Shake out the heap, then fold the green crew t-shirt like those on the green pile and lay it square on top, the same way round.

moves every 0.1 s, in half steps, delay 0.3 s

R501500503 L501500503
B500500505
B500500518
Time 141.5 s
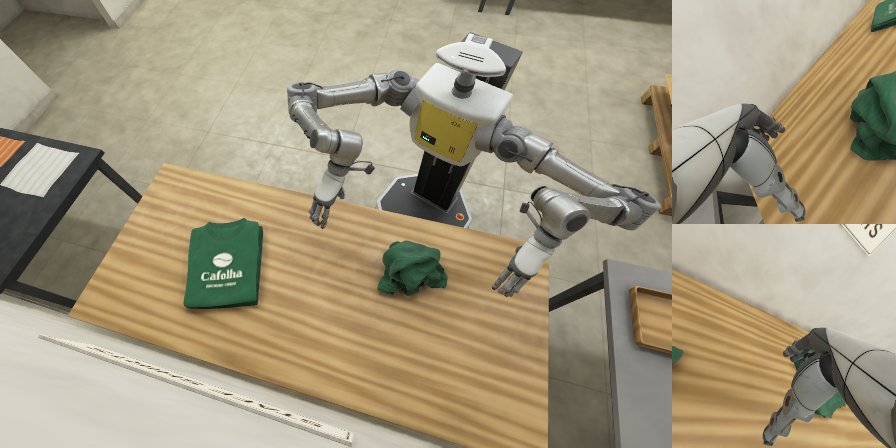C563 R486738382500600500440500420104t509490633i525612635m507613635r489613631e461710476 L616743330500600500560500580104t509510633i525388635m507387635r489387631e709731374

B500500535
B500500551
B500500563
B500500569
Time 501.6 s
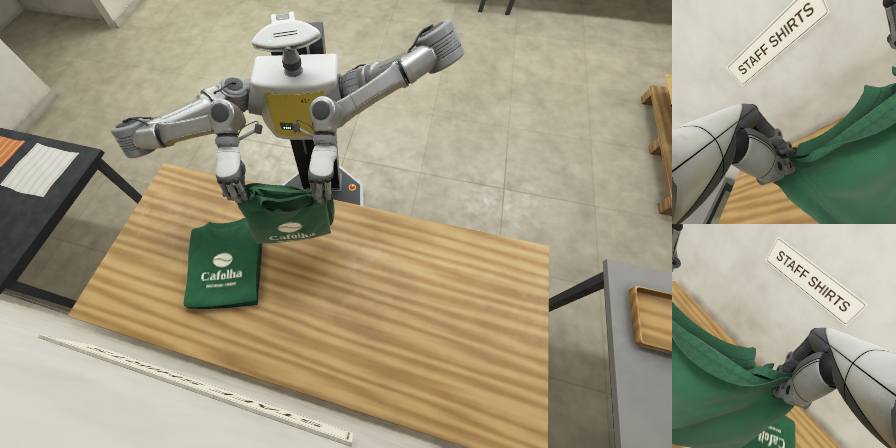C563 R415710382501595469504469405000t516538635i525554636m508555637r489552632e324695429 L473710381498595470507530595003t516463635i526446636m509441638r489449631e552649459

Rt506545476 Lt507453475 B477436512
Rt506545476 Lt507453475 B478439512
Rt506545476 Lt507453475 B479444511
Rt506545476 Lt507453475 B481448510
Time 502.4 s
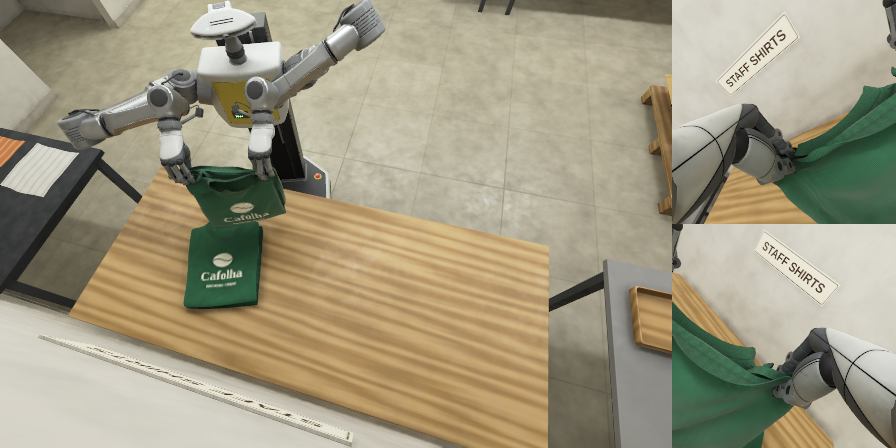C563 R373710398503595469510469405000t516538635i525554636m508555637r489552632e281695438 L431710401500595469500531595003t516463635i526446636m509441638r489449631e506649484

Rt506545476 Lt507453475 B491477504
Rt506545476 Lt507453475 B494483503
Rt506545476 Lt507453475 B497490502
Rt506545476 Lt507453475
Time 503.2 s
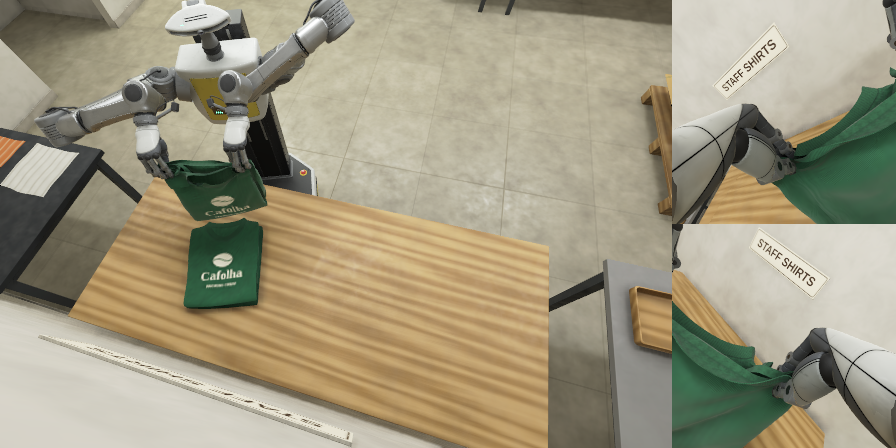C563 R358710402504595470512469406000t516538635i525554636m508555637r489552632e267695441 L416710407501595470498530595003t516463635i526446636m509441638r489449631e491649490

Rt506545476 Lt507453475
Rt506545476 Lt507453475
Rt506545476 Lt507453475
Rt506545476 Lt507453475
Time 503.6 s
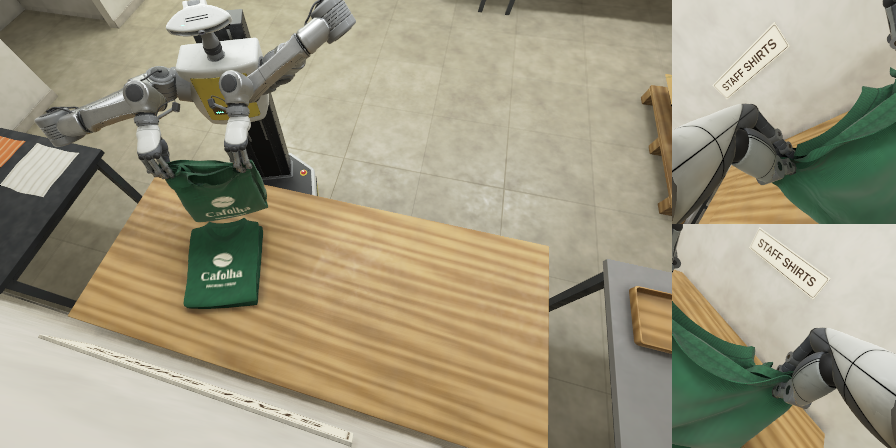C563 R359710403504595470512469406000t516538635i525554636m508555637r489552632e267695441 L416710407501595470498530595003t516463635i526446636m509441638r489449631e492649491

Rt506545476 Lt507453475
Rt506545476 Lt507453475
Rt506545476 Lt507453475
Rt506545476 Lt507453475
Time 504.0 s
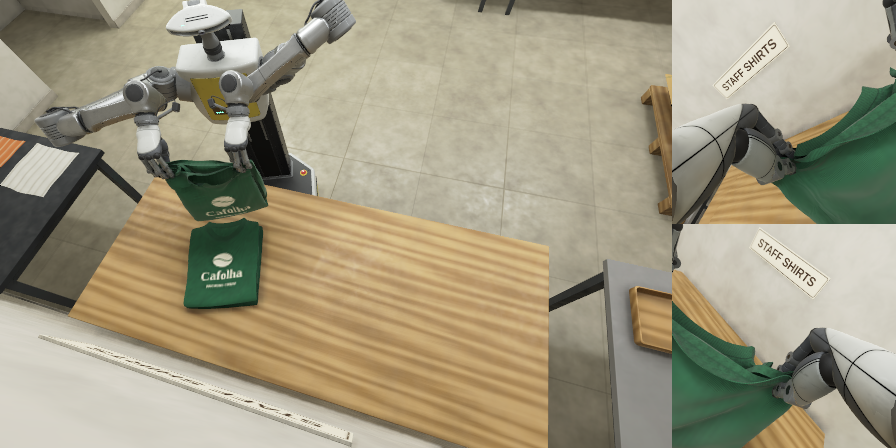C563 R359710403504595470512469406000t516538635i525554636m508555637r489552632e267695441 L416710407501595470498530595003t516463635i526446636m509441638r489449631e492649491

Rt506545476 Lt507453475
Rt506545476 Lt507453475
Rt506545476 Lt507453475
R499500487t506545476 L499500485t507453475
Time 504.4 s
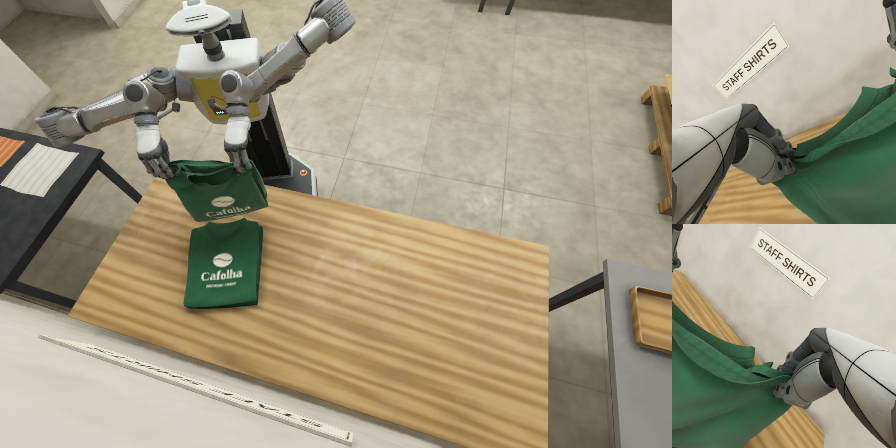C563 R359710403504595470512469406000t516538635i525554636m508555637r489552632e267695441 L416710407501595470498530595003t516463635i526446636m509441638r489449631e492649491

R495502462498502499500t506545476 L496500460498500499500t507453475
R494502444t506545476 L494502442497502501500t507453475
R493502440t506545476 L494504438497502501500t507453475
R494500444496500499500t506545476 L496500438t507453475e481506467
R495500447496502500500t506545476 L495498440496502500500t507453475e478504468
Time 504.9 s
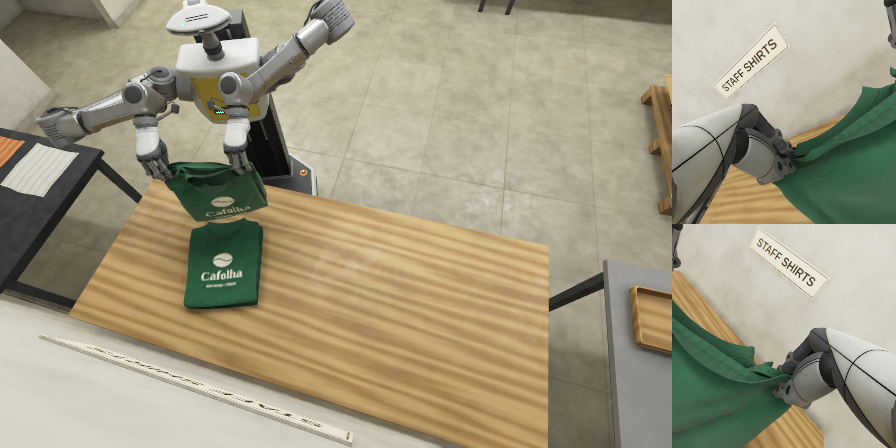C563 R358710397504595469511469406000t516538635i525554636m508555637r489552632e268697440 L416710402501595469498531595003t516463635i526446636m509441638r489449631e490650486

R495500447496502500500t506545476 L495500440t507453475
R496502443t506545476 L497502441496502500500t507453475
R494502442496502499500t506545476 L498502439t507453475
R494500444t506545476 L496500438t507453475
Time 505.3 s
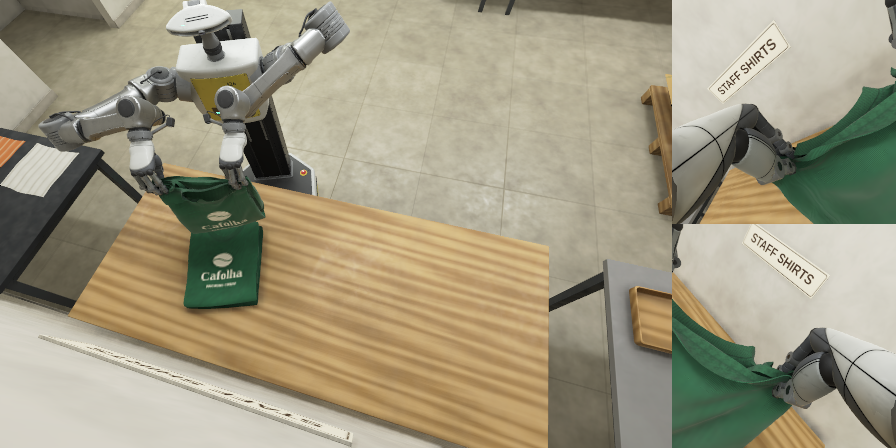C563 R357710385503595468511468406000t516538635i525554636m508555637r489552632e269699439 L415710389500595468500532595003t516463635i526446636m510441638r489449631e486651479

R494500442496502499500t506545476 L496500438496502500500t507453475e475512465
R498504439t506545476 L496502437t507453475e475512465
R498504437496502500500t506545476 L500504434496502500500t507453475e476516463
R498504437t506545476 L498504433t507453475e474520462
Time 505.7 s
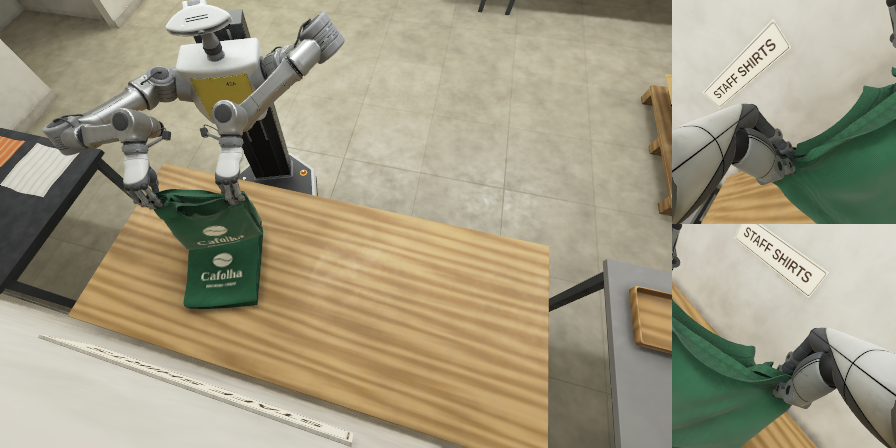C563 R356710373503594467509467406000t516538635i525554636m508555637r489552632e271702437 L414710375500594467500533594003t516462635i526446636m510441638r489449631e481654472

R498504437496502499500t506545476e520506488 L498504433497502501500t507453475e474522462
R496504437496502499500t506545476e522504487 L498504433496502500500t507453475e472522461
R498502437t506545476 L500504434496502500500t507453475
R498504437496502500500t506545476 L500504434496502500500t507453475
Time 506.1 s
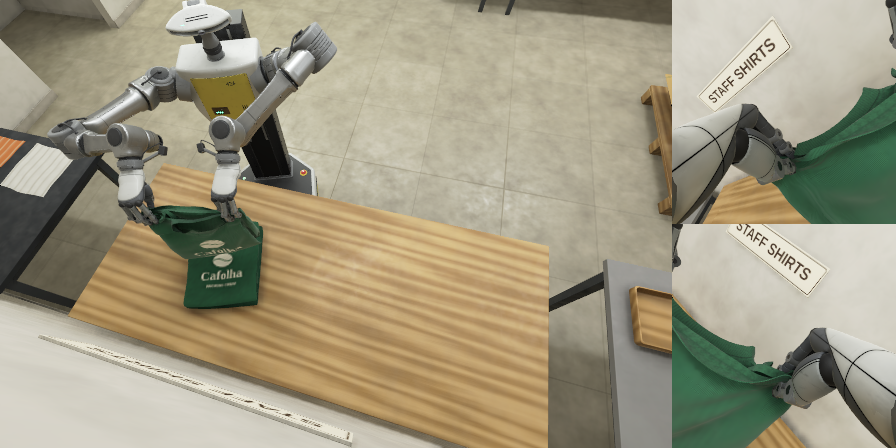C563 R355711359503594466508466406000t516538635i525554636m508555637r489552632e275704434 L413711361500594465502535594003t516462635i526446636m510441638r489449631e476657465

R498504437t506545476 L498502433t507453475
R498504437496502499500t506545476 L498502433496502500500t507453475
R499504448496502499500t506545476 L498504444t507453475e467524468
R500506461t506545476 L501508458t507453475e473520475
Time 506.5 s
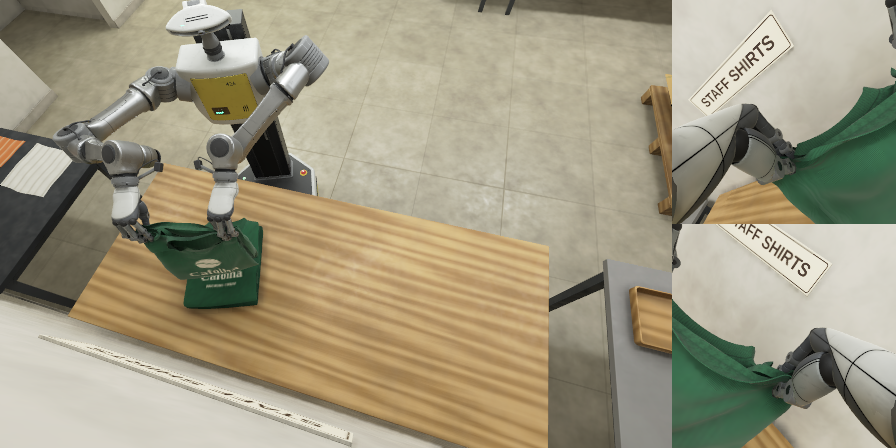C563 R355712345502593464507464407000t516538635i525554636m508555637r489552632e281705431 L413712347499593464503536593003t516462635i526446636m510441638r489449631e469662457

R502506473t506545476 L501506468498502499500t507453475e478516479
R501508475498502499500t506545476 L500506472t507453475e480518479
R502510473t506545476 L501508470t507453475e480522479
R500510472t506545476 L501510470t507453475e478522479
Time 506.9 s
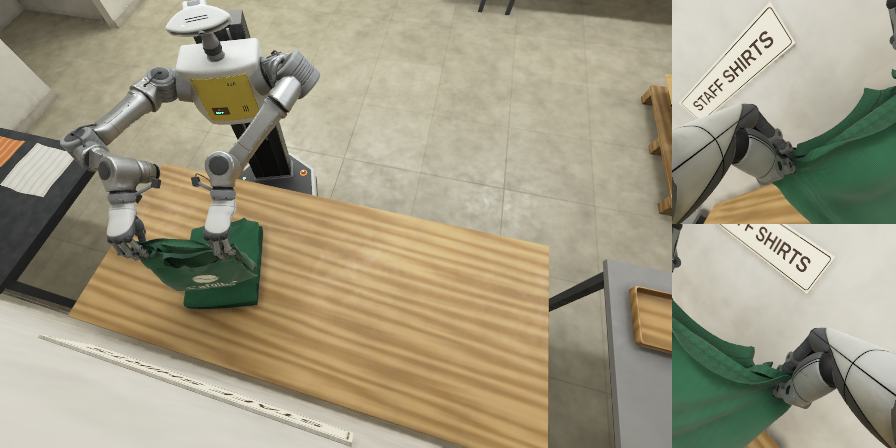C563 R355713335502593463506463407000t516538635i525554636m508555637r489552632e285706429 L413713335498593463504537593003t516462635i526446636m510441638r489449631e464666452

R500508472t506545476 L501508468t507453475e477522481
R501508475500502500500t506545476 L501508470498502499500t507453475e477522481
R501506481t506545476 L501506481t507453475
Rt506545476 L500502494t507453475
